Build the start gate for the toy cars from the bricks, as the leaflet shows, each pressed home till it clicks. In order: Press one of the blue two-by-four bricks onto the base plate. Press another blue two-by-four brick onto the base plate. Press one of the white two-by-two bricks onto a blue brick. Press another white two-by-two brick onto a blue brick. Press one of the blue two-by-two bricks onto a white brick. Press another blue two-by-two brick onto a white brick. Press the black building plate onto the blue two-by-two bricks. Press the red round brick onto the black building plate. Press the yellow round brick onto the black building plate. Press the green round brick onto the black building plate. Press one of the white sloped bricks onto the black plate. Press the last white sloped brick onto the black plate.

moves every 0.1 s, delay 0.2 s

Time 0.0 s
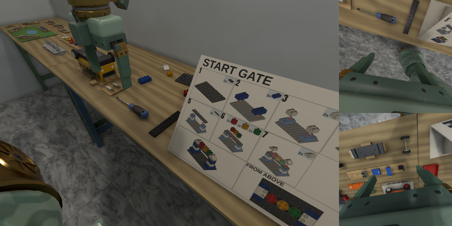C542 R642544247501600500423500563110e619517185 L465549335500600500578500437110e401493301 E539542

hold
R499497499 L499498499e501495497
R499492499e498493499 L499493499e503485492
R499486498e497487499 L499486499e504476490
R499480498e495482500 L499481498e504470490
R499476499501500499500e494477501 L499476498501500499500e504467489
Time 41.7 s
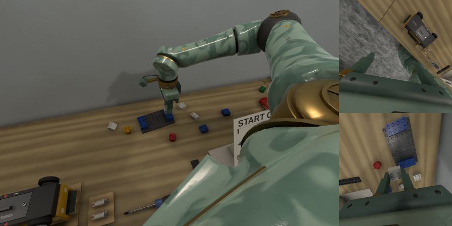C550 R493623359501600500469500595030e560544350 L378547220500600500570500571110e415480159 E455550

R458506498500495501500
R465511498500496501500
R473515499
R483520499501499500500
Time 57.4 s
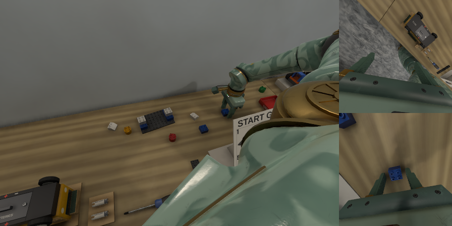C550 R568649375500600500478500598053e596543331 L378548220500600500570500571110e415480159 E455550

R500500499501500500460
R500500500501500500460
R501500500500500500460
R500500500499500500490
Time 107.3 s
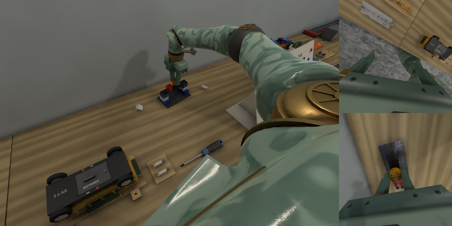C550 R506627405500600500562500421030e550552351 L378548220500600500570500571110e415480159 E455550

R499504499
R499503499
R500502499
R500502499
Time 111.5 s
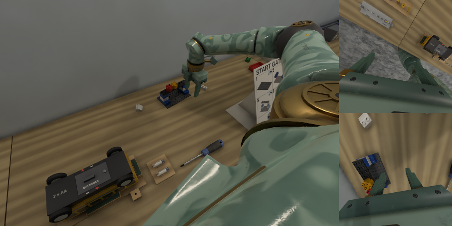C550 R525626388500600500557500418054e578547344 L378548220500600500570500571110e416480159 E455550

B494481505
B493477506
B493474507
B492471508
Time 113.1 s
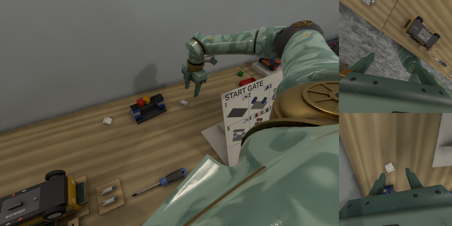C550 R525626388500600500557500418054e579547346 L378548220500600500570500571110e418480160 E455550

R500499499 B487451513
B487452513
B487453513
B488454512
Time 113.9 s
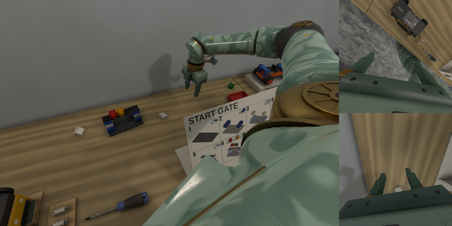C550 R525626388500600500557500418054e579547345 L378548220500600500570500571110e417480160 E455550

B490464510
B491466509
B492470508
B493473507
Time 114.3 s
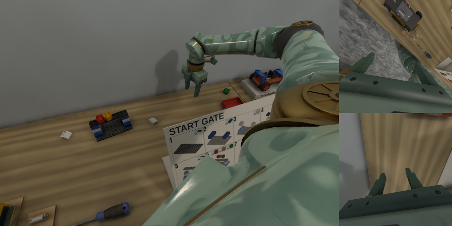C550 R525626388500600500557500418054e579547345 L378548220500600500570500571110e417480160 E455550

B493476506
B494480506
B496484505
B497487503
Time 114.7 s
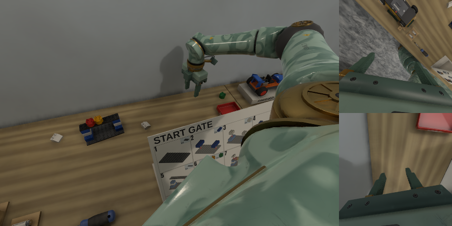C550 R525626388500600500557500418054e578547344 L378548220500600500570500571110e416480159 E455550

B497491502
B498495501
hold
hold
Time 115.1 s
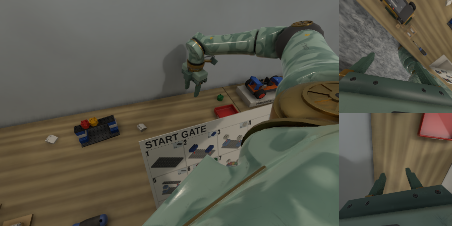C550 R525626388500600500557500418054e577547343 L378548220500600500570500571110e415480159 E455550

hold
hold
hold
R510502502
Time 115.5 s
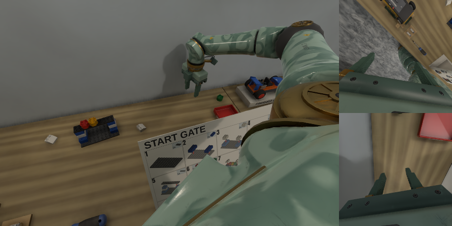C550 R525626388500600500557500418054e578547344 L378548220500600500570500571110e415480159 E455550

R521505505501501499500
R532507508502502497500
R540509510502503496500
R545510512503504496500
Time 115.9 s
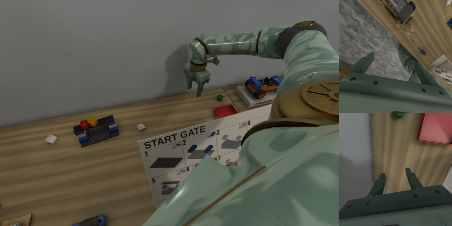C550 R531628389501600501556500417054e581547342 L378548220500600500570500571110e415480159 E455550

R546510512503504496500
R543509511503503496500
R537508509502503496500
R530507507502503497500
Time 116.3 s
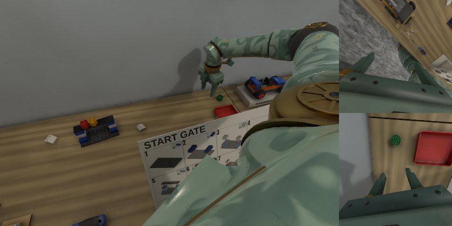C550 R550632395507600504552500415054e585546339 L378548220500600500570500571110e415480159 E455550

R525506506502502497500
R518504504
R513502503
R509501502
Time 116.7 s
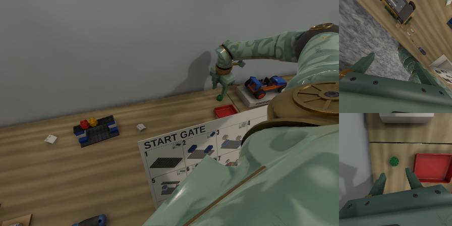C550 R563635398512599506549500413054e587546338 L378548220500600500570500571110e415480159 E455550

R506501501
R503501501
R501500500
hold
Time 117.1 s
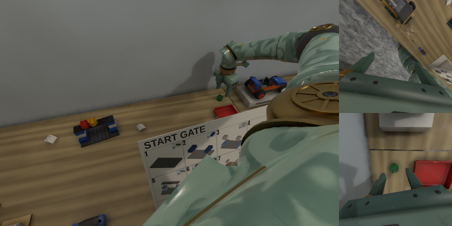C550 R566636399512599507549500413054e587546338 L378548220500600500570500571110e415480159 E455550

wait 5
R499500500
hold
hold
hold
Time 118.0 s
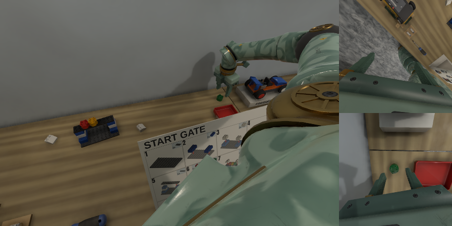C550 R566636399512599507549500413054e587547338 L378548220500600500570500571110e415480159 E455550

R500504501500497500500
R499509503500494500500
R499512504500491500500
R499513503500489500500
R500513501501490500500
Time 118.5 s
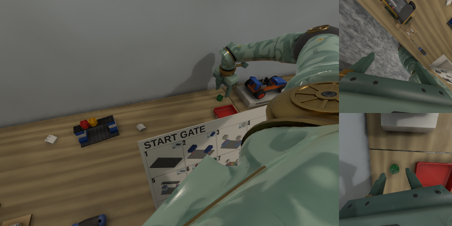C550 R566639400511599507554500416054e585548339 L378548220500600500570500571110e415480159 E455550

R499512500501492500500
R500512500500496500500
R501512500
R500510500
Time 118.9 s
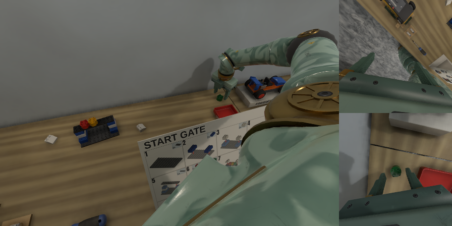C550 R565645400510599509565500424054e583551340 L378548220500600500570500571110e415480159 E455550

R500507500
hold
hold
R500499500500500500460
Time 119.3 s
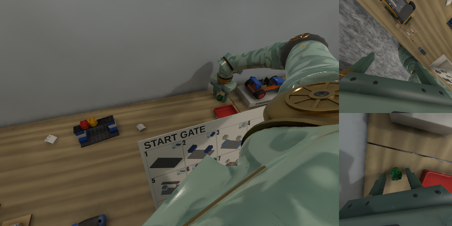C550 R565649401510599509566500424054e582553340 L378548220500600500570500571110e415480159 E455550

R500499500500500500460
R500500500500500500460
R500500500500500500490
R500500500500500500490
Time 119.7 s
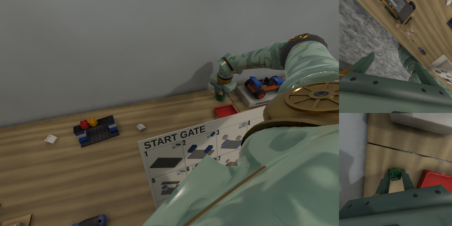C550 R565649401510599509565500424030e582553341 L378548220500600500570500571110e415480159 E455550

R500500500500500500490
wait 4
R500489499
R498477499
R495472497
R490472494499502501500
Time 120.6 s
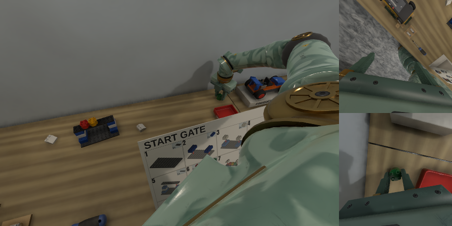C550 R565644400510599509566500424030e584550340 L378548220500600500570500571110e415480159 E455550

R483473492499503501500
R477475489499504501500
R470477486498504502500
R465480483497505502500
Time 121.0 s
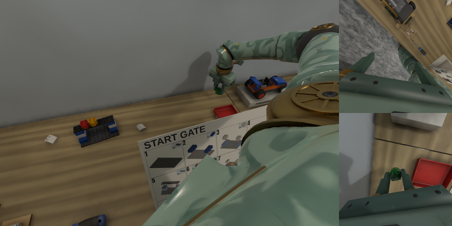C550 R558632397509599508562500422030e588545338 L378548220500600500570500571110e415480159 E455550

R459482480498506502500
R454484479498506503500
R452487478498506503500
R452489477498506503500e486500509
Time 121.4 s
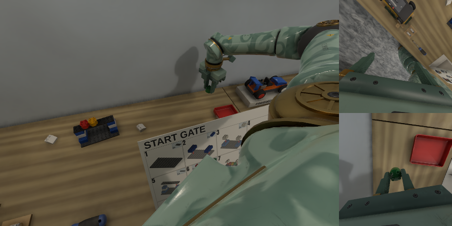C550 R543625390507600505556500417030e587544338 L378548220500600500570500571110e415480159 E455550

R452490476498506503500e482500511
R451490477498506503500
R455492479498505503500
R459492480498505503500
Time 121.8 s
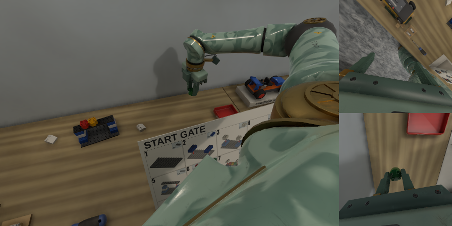C550 R519619379503600502547500412030e579545343 L378548220500600500570500571110e415480159 E455550

R465493483
R472495486499501501500
R484497492
hold
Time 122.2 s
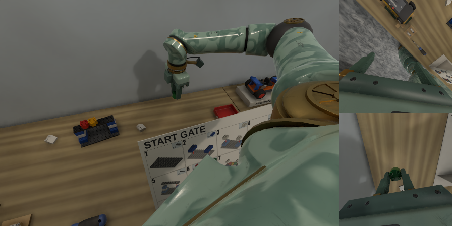C550 R504616371500600500543500410030e570547347 L378548220500600500570500571110e415480159 E455550

hold
hold
hold
hold
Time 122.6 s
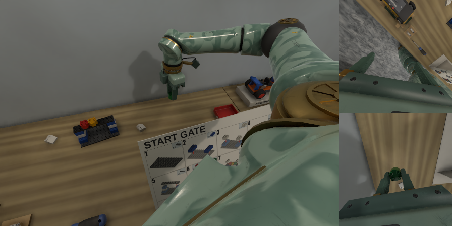C550 R502616370500600500543500410030e570547347 L378548220500600500570500571110e415480159 E455550

B501502500
B504507500
B509515500
B514524500
B517532500
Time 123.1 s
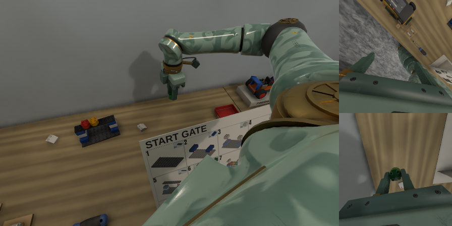C550 R502616370500600500543500410030e569547347 L378547220500600500570500571110e414480159 E455550

B521538500
B524542500
B526547500
B528550500
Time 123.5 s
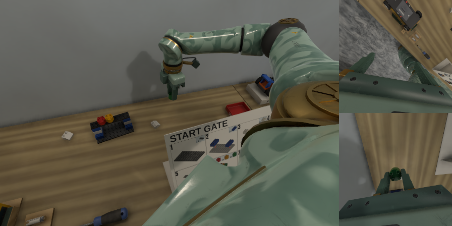C550 R502616370500600500543500410030e569547347 L378547220500600500570500571110e415480159 E455550

B529551500
B528550500
B528550500
B526546499
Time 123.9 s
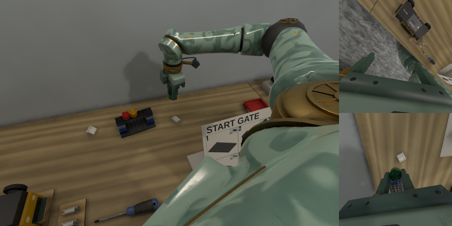C550 R503616370500600500543500410030e570547347 L378548220500600500570500571110e415480159 E455550

B525543500
B522538500
B517531500
B513524500
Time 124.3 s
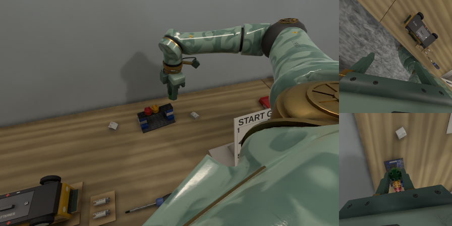C550 R503616370500600500543500410030e570547347 L378548220500600500570500571110e416480159 E455550

B509517500
B505509500
hold
hold
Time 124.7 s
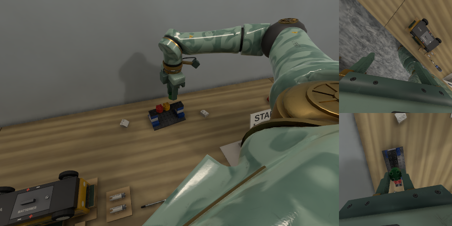C550 R503616371500600500543500410030e570547347 L378548220500600500570500571110e416480159 E455550

hold
hold
hold
hold
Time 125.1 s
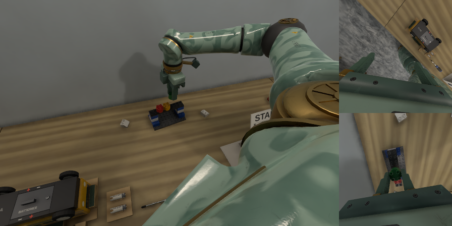C550 R502616370500600500543500410030e570547347 L378547220500600500570500571110e415480159 E455550

hold
hold
hold
hold
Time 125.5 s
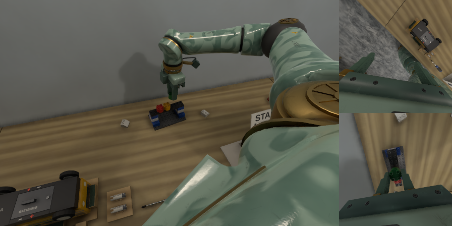C550 R502616370500600500543500410030e569547347 L378547220500600500570500571110e415480159 E455550

R502499503501501498500
R504500506502501496500
R504503505503501494500
R504507503503502493500
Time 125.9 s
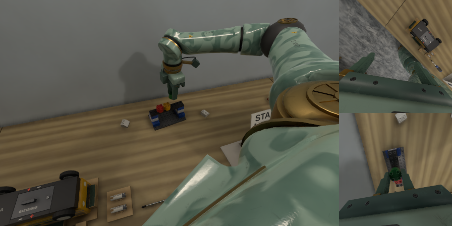C550 R503616372503600501542500409030e569547347 L378548220500600500570500571110e415480159 E455550

R503510501503502494500
R502511500502501496500
R501510499501501497500
R500509499
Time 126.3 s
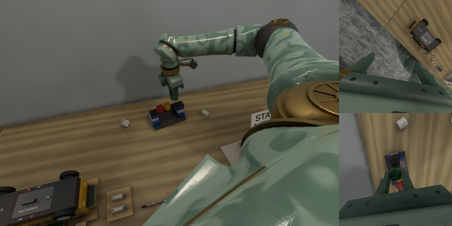C550 R504620373511599505540500408030e565548348 L378548220500600500570500571110e415480159 E455550

R500508500
R500505500
R500502500
hold
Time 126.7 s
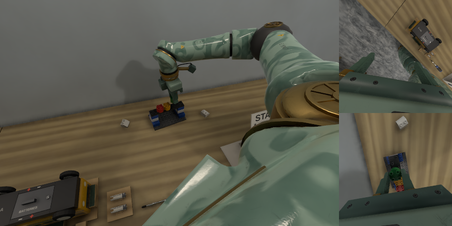C550 R504623373513599505540500408030e564549349 L378548220500600500570500571110e415480159 E455550

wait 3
R501501499
R502503498500501500500
R501506499
R500508499
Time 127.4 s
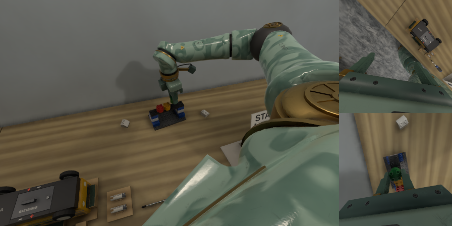C550 R504624372513599505539500408030e564550348 L378548220500600500570500571110e415480159 E455550

R499508499
R498507499
R499505499
R500503499
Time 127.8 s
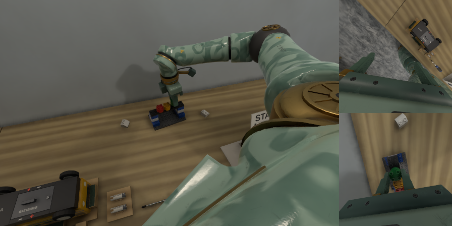C550 R504627372513599505539500408030e563551348 L378548220500600500570500571110e415480159 E455550

R500502499
R500502500
R500502500
R500503500
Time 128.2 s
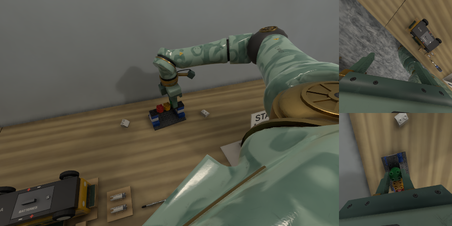C550 R504629372513599505539500408030e563552349 L378548220500600500570500571110e415480159 E455550

R500506500
R501509500
R501512500
R501512500
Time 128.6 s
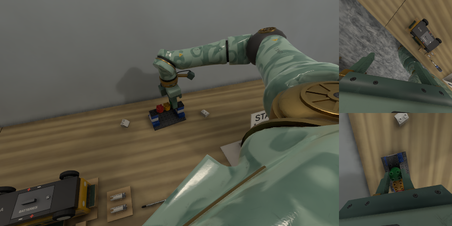C550 R504631372513599505539500408030e562553349 L378548220500600500570500571110e415480159 E455550

hold
hold
hold
R501506500
R501501500499500500514
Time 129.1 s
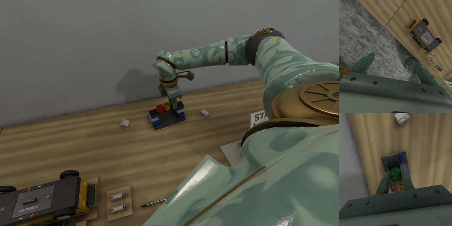C550 R504631373513599506539500408030e562553349 L378548220500600500570500571110e415480160 E455550

R501500500
hold
hold
R500496499
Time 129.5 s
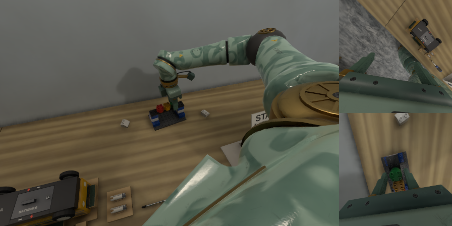C550 R504631372513599505539500408044e562553348 L378547220500600500570500571110e415480159 E455550

R500487500
R499477500
R496473499500496500500
R491475498500492501510
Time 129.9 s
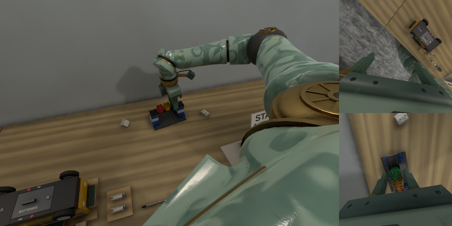C550 R504627372513599505539500408044e564551348 L378547220500600500570500571110e415480159 E455550

R487481497500487501500
R484486496500483501500
R484492496499482501500
R485495496499482500500
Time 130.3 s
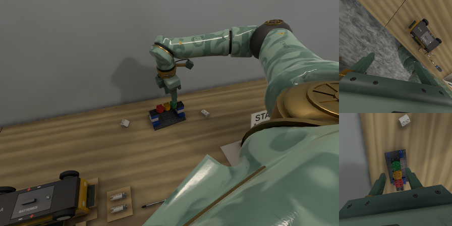C550 R500617371511599507552500415054e562547349 L378548220500600500570500571110e415480159 E455550

R485496497499482501500
R485497496499482501500
R485497496500482501500
R484498496500482501500e490496502
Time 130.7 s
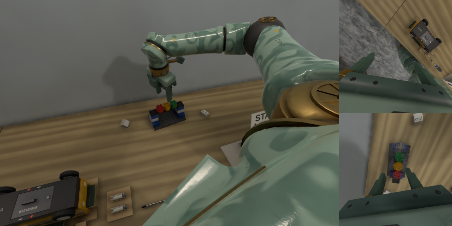C550 R493615370508599508574500432054e558547350 L378548220500600500570500571110e415480159 E455550

R484498496499481501500e490496502
R485499496499481501500e489498502
R485499497499482501500
R485499496499482500500
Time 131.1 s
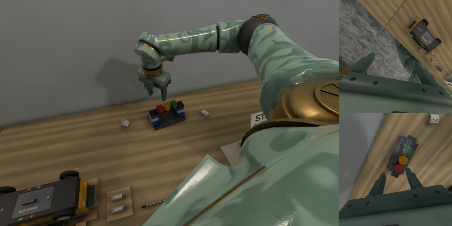C550 R486614368504600509590500456054e553546351 L378548220500600500570500571110e415480159 E455550

R485500496499482500500
R484500496499482501500
R484500496499482501500
R485500495499481501500
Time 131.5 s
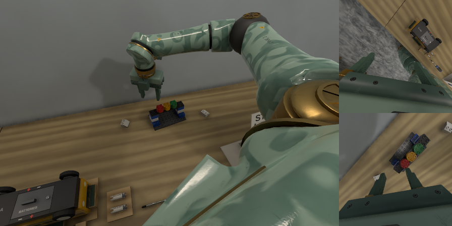C550 R479614366502600508598500483054e548545352 L378547220500600500570500571110e415480159 E455550

R485501496499482500500
R485501496499482500500
R486502496499482500500
R485502495499481501500
